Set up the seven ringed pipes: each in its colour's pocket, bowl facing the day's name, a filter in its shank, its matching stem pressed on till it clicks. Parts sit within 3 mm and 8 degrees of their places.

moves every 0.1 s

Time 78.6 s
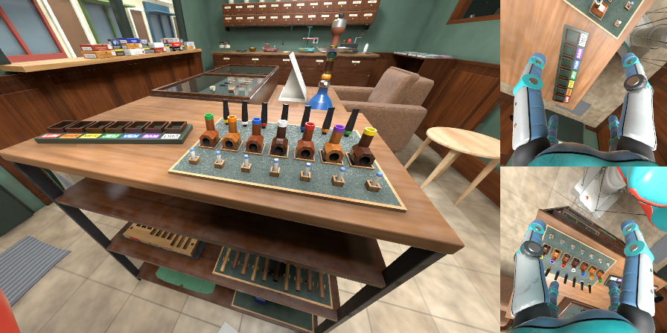C536 R528475279500600501412500548126t500427623i572500623m500572623r428500623e595434255 L437478347499600500588500453126t500573623i573500623m500427623r427500623e392420291 E529537

R500499499 L500499499
B496500495
B485500482
B471501464
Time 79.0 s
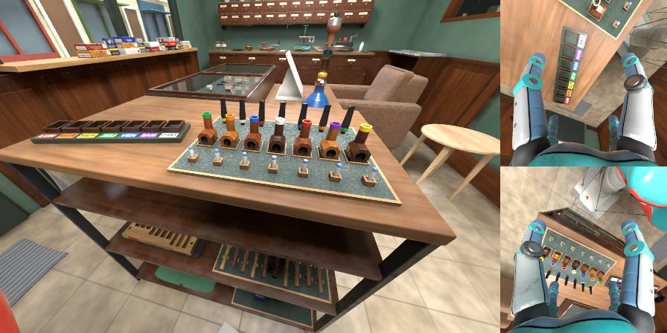C537 R528475279500600500412500548126t500427623i572500623m500572623r428500623e594434256 L437479347499600499588500453126t500573623i573500623m500427623r427500623e392420290 E529537

L498497495 B458501449
L499497496 B450500439
B446499429
R501499501 L501499501 B446499422
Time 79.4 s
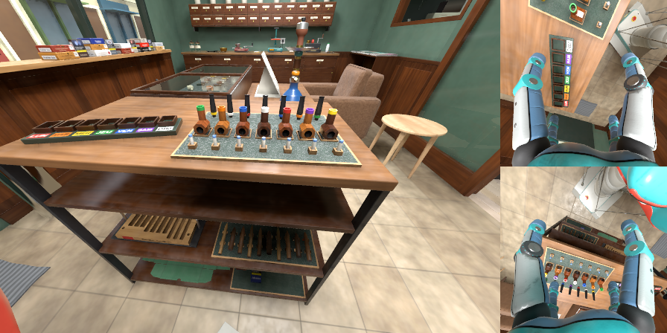C536 R528475279500600501412500548126t500427623i572500623m500572623r428500623e595434259 L438478348499600500588501453126t500573623i573500623m500427623r427500623e393420292 E529537

B451499421
B459498429
B472496441
L500500502 B487495456
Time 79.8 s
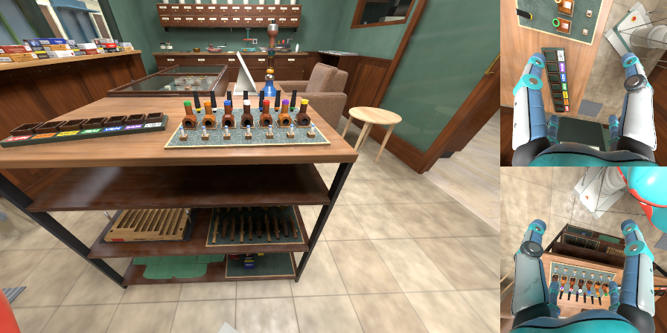C536 R528474279500600501412500548126t500427623i572500623m500572623r428500623e595434257 L438478348500600500588500453126t500573623i573500623m500427623r427500623e393420291 E529537

hold
L501500502
R497499500 L496500499
R496498496 L496498496
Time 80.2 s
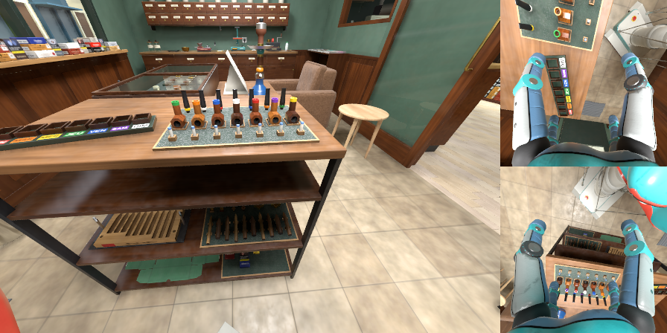C536 R528475279500600501412500548126t500427623i572500623m500572623r428500623e595434255 L437478347499600500588500453126t500573623i573500623m500427623r427500623e393420291 E529537

hold
hold
hold
hold
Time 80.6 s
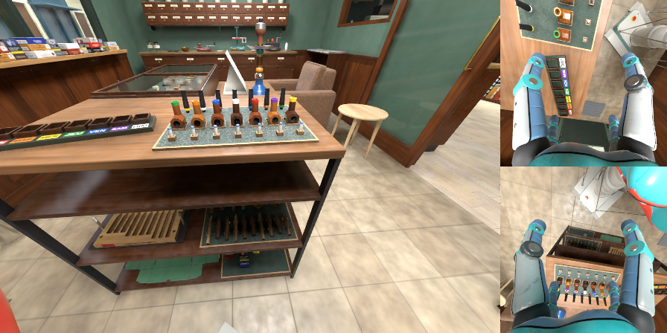C536 R528475279500600501412500548126t500427623i572500623m500572623r428500623e594434255 L438478347499600500588500453126t500573623i573500623m500427623r427500623e392420291 E529537

hold
B501500499
B506500491
B518500475
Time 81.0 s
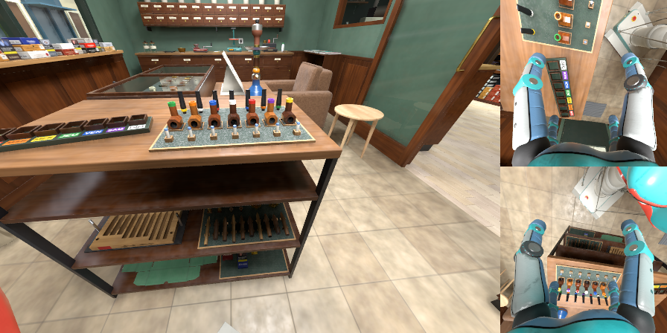C536 R528475279500600501412500548126t500427623i572500623m500572623r428500623e594434256 L437478347500600500588500453126t500573623i573500623m500427623r427500623e392420289 E529537

B530499461
L506500504 B537500457
R501500502 B537501454
B533500458
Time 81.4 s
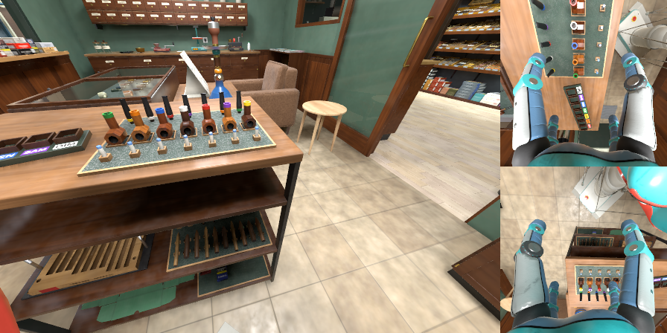C536 R528475279500600501412500548126t500427623i572500623m500572623r428500623e593434255 L438478348499600500588500453126t500573623i573500623m500427623r427500623e391419287 E529537

B525498472
B513497493
L496498497
L493497494
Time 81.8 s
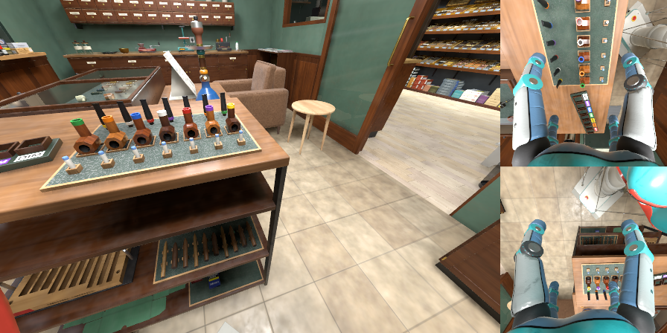C536 R528475279500600501412500548126t500427623i572500623m500572623r428500623e595434255 L437478347499600500588500453126t500573623i573500623m500427623r427500623e393420291 E529537

hold
hold
L502500502
hold
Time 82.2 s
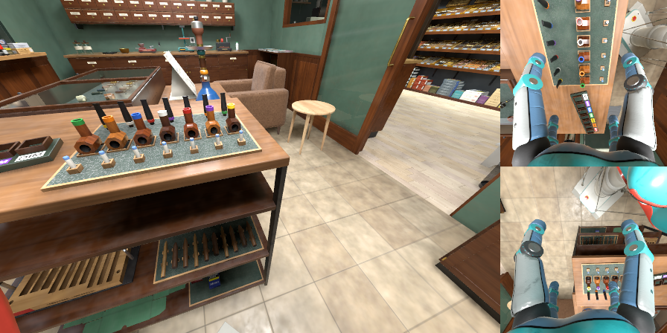C536 R528475279500600500412500548126t500427623i572500623m500572623r428500623e595434254 L437478347499600500588500453126t500573623i573500623m500427623r427500623e392420290 E529537

hold
hold
R500499501
R500499500 B500500500
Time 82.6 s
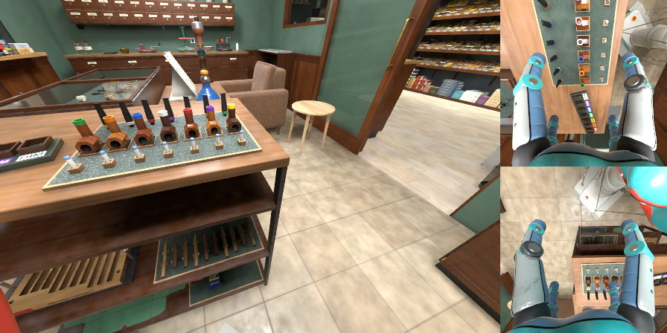C536 R528475279500600501412500548126t500427623i572500623m500572623r428500623e595434255 L437478347499600500588500453126t500573623i573500623m500427623r427500623e392420291 E529537

B504500507
B512500522
L500499501 B520501543
R500500504 B527502563
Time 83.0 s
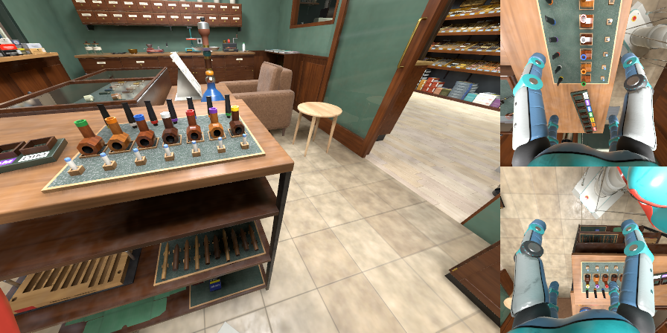C536 R528475279500600501412500548126t500427623i572500623m500572623r428500623e595434252 L437478347499600500588501453126t500573623i573500623m500427623r427500623e393420292 E529537

L498500500 B532503576
B533505576
B531508566
B526509548
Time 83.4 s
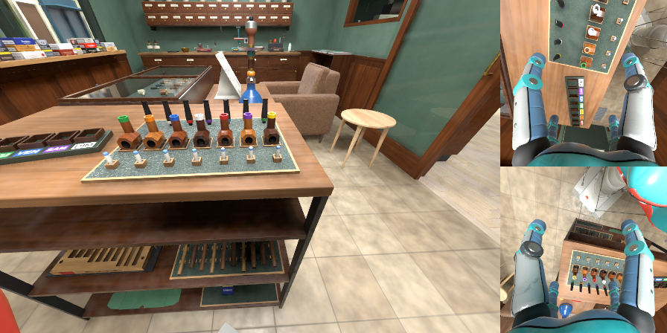C536 R528475280500600501412500548126t500427623i572500623m500572623r428500623e595434251 L437478347499600500588500453126t500573623i573500623m500427623r427500623e393420293 E529537

R499499499 B518511520
L501498499
R501498496 L502497498
hold
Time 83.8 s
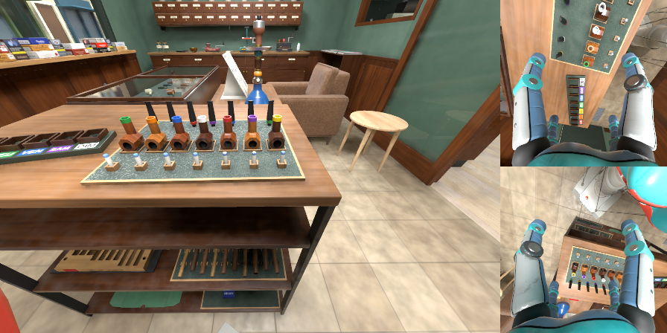C536 R528475279500600501412500548126t500427623i572500623m500572623r428500623e594434255 L438478347499600500588501453126t500573623i573500623m500427623r427500623e392420290 E529537

hold
R499499500
hold
hold
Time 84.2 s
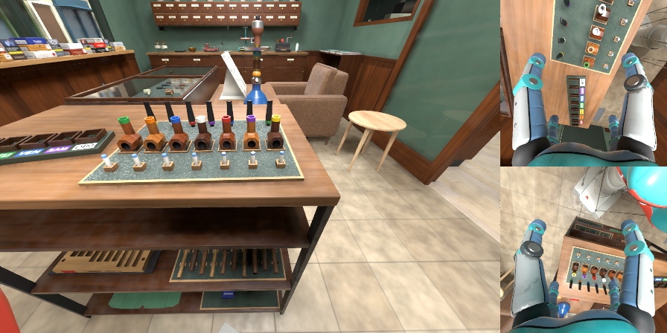C536 R528475279500600501412500548126t500427623i572500623m500572623r428500623e595434255 L438478347499600500588500453126t500573623i573500623m500427623r427500623e392420291 E529537

hold
hold
hold
R500500499 L500500499 B500500500
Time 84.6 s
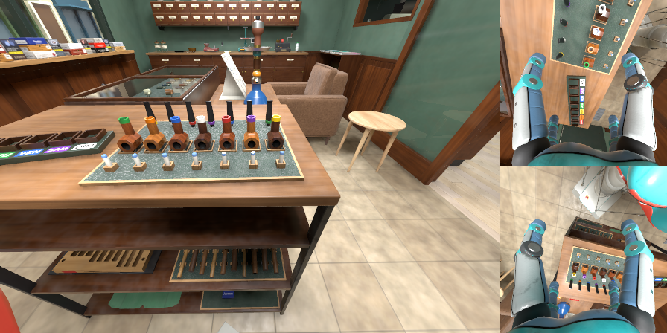C536 R528475279500600501412500548126t500427623i572500623m500572623r428500623e595434255 L438478347499600500588500453126t500573623i573500623m500427623r427500623e393420291 E529537

R500505499e500515505 L500505499e499507501
R500513501e499531508 L500513501e498517502
R499520499e499538509 L499520499e498523502
R499522498e499537508 L499522498e498524502
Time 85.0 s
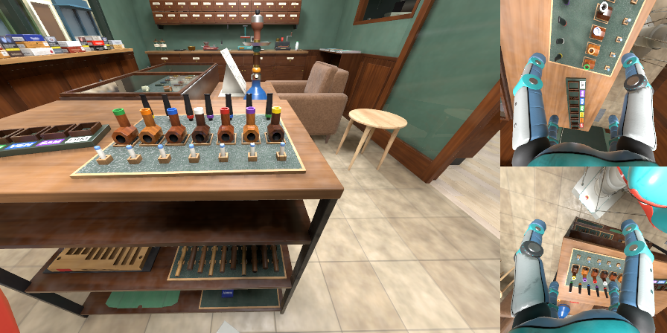C536 R528476279500600501412500548126t500427623i572500623m500572623r428500623e595439257 L438479347499600500588500453126t500573623i573500623m500427623r427500623e392420291 E529537

R500520499e499533506 L500520499e498523502
R500515500e498528505 L500514500e499522501
Re497518504 L499506499e498514500
hold
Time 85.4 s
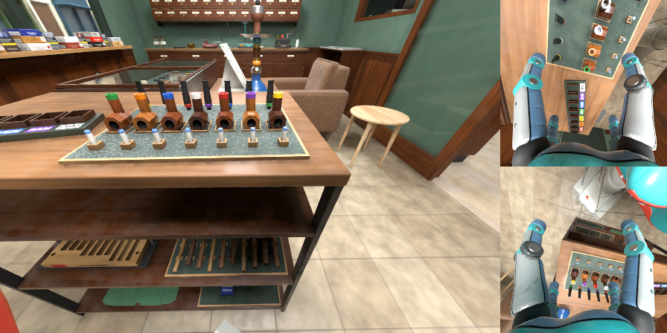C536 R528474279500600501412500548126t500427623i572500623m500572623r428500623e594443259 L437478347499600500588500453126t500573623i573500623m500427623r427500623e391421292 E529537

hold
hold
hold
E501499
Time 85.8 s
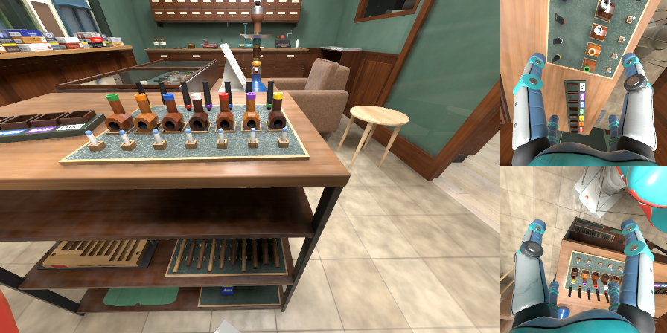C536 R528475279500600501412500548126t500427623i572500623m500572623r428500623e594444260 L437478347499600500588500453126t500573623i573500623m500427623r427500623e391422292 E529537

E516488
E544469
E576447
E596433
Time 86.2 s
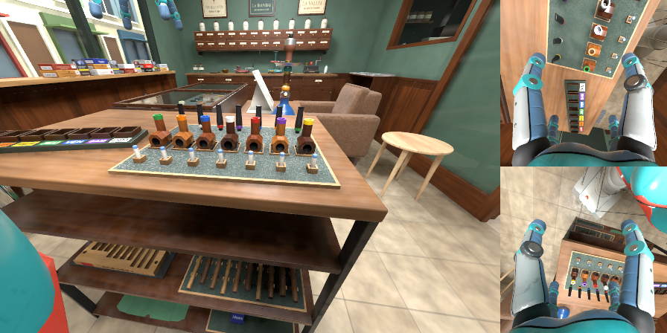C528 R537477273500600501424500564126t500427623i572500623m500572623r428500623e598447240 L462481357499600500577500436126t500573623i573500623m500427623r427500623e406424312 E540529

E596432
E575447
hold
hold
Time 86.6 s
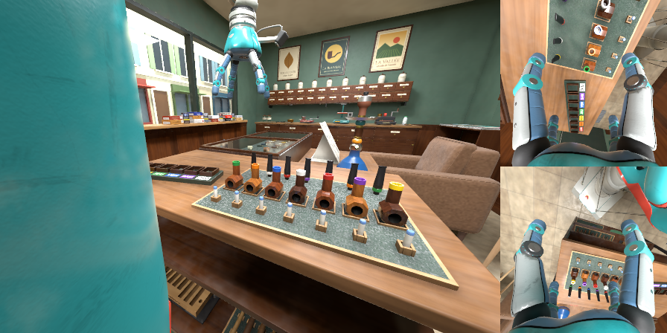C516 R549482260500600501446500584126t500427623i572500623m500572623r428500623e597451211 L503486364499600500554500416126t500573623i573500623m500427623r427500623e435429338 E558517

hold
hold
hold
hold
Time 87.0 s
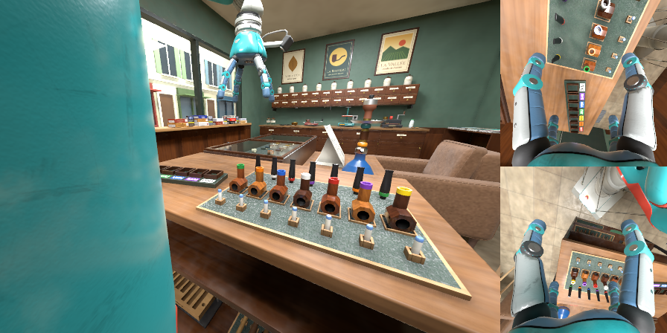C515 R549482260500600501448500585126t500427623i572500623m500572623r428500623e597452210 L505486364499600500553500415126t500573623i573500623m500427623r427500623e437429338 E558516

hold
hold
L498499501500499500500
L496499502500496499500
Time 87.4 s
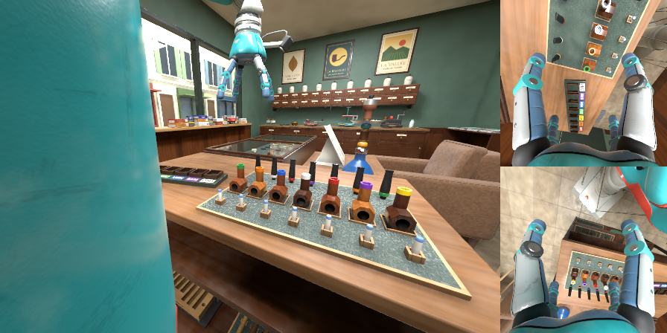C515 R549482260500600501448500585126t500427623i572500623m500572623r428500623e597452210 L504486364499600500554500416126t500573623i573500623m500427623r427500623e437430339 E558516

L494499503500494498500
L493500504499492498500
L491501506499489498500
L490504506498487498500
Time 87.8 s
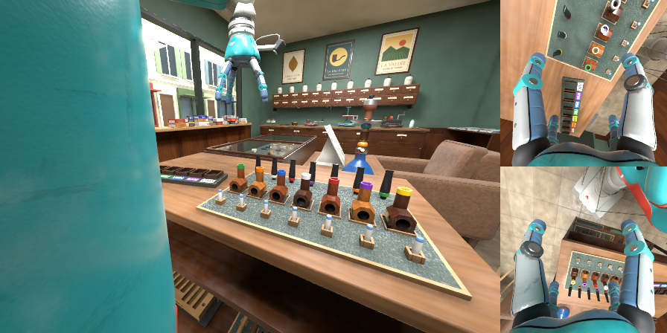C515 R549482260500600501448500585126t500427623i572500623m500572623r428500623e597452210 L501487366503600499565497424126t500573623i573500623m500427623r427500623e433433340 E558516

L491506506497486497500e488515505
L492508505497485497500e489517506
L494509504496484497500e490522509
L498512502495483498500e492526512
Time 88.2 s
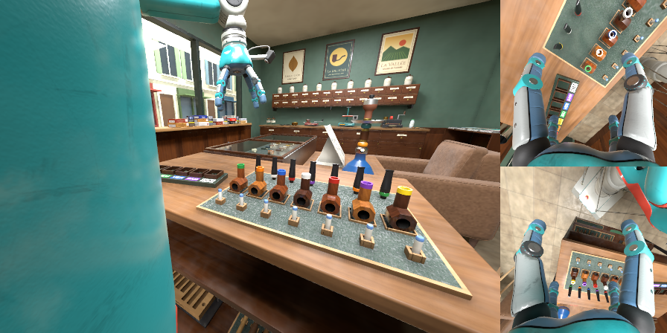C515 R549482260500600501448500585126t500427623i572500623m500572623r428500623e597451210 L499491368508600495581490442126t500573623i573500623m500427623r427500623e428441343 E558516

L502515500495484498500e497527514
L506516497494485499500e501528514
L512516494494485500500e505529515
L517516492494486501500e512528516
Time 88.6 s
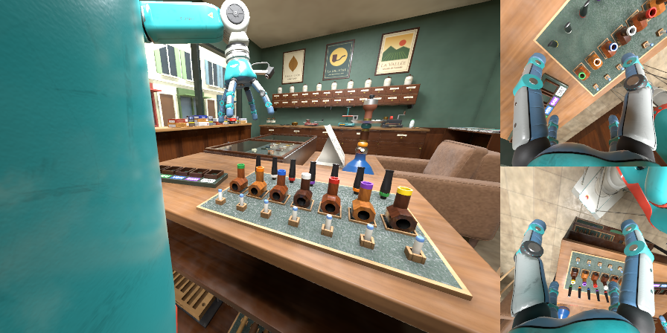C515 R549482260500600501448500585126t500427623i572500623m500572623r428500623e597452210 L503498366511599488592485463126t500573623i573500623m500427623r427500623e428453349 E558516

L522515489495488501500e518525516
L526513486496490502500e522522515
L528511483498491503500e526518514
L530508480499492504500e530516513
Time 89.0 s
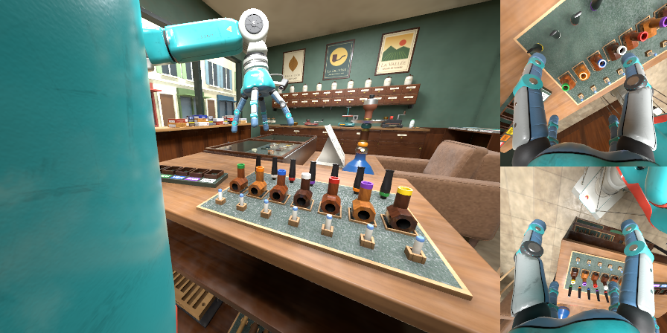C515 R549482260500600501448500585126t500427623i572500623m500572623r428500623e597452210 L514504360509598485597488478126t500573623i573500623m500427623r427500623e437463356 E558516

L530505479500493504500e533511511
L529503479501494504500e534507509
L527500479503495504500e533501506
L525498480504496503500e531499504
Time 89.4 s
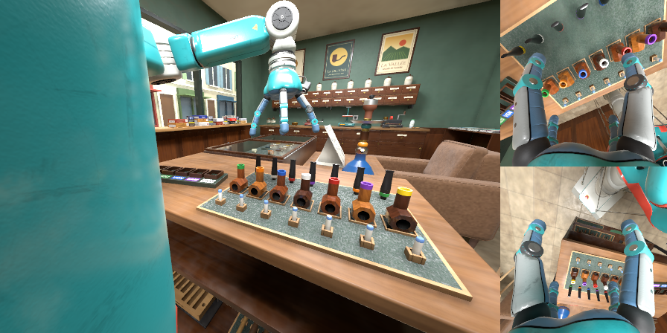C515 R549482260500600500448500585126t500427623i572500623m500572623r428500623e597451210 L527505351504599488599494486126t500573623i573500623m500427623r427500623e452466360 E558516

L523497481505497503500e529499503
L519496482505497502500e527496501
L516496484505497502500e522495500
L513495487505498501500e520495499
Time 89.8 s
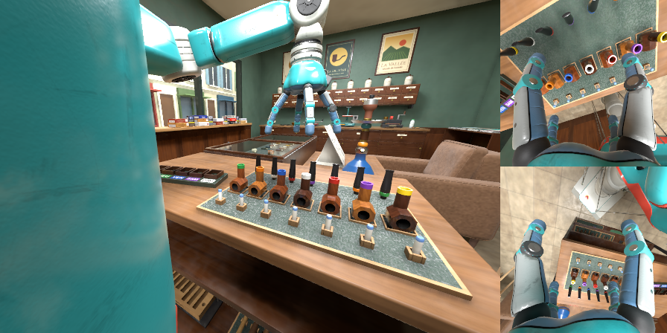C515 R549482260500600500448500585126t500427623i572500623m500572623r428500623e597452210 L535504344501600496599499490126t500573623i573500623m500427623r427500623e464465360 E558516

L510495490504498501500e514494499
L506497493503499501500e510496499
L503497496502499500500e507498499
L501498498e501500500
